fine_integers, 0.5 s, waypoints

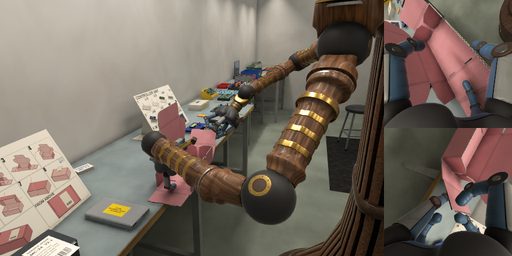R 608 -142 883, 44 52 -73, 88 -9 47, 15, tips 0 0 178, 34 0 132, 0 34 132, -34 0 132. L 617 203 873, 15 -75 -65, -99 -11 -10, 150, tips 0 85 179, 84 0 179, 0 -84 178, -76 0 178. Base. Camera 98 1080 1362, 44 -85 -31, -89 -45 -4
60840,-14156,88296,-19812,-20900,-11367,1460,0,24,17840,3437,-20,13172,9,3444,13203,-3416,24,13221,61684,20258,87337,18048,-16952,9323,14990,0,8520,17873,8394,-14,17859,-27,-8429,17837,-7557,11,17796,0,0,0

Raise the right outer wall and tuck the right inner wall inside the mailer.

61574,-11640,90915,-20297,-17084,-8947,1381,0,121,17783,3460,2,13192,2,3454,13198,-3468,45,13282,61627,20150,86204,17855,-16835,9428,13445,0,8177,17905,8353,-14,17862,173,-8136,17945,-12955,315,16396,16,3,-4
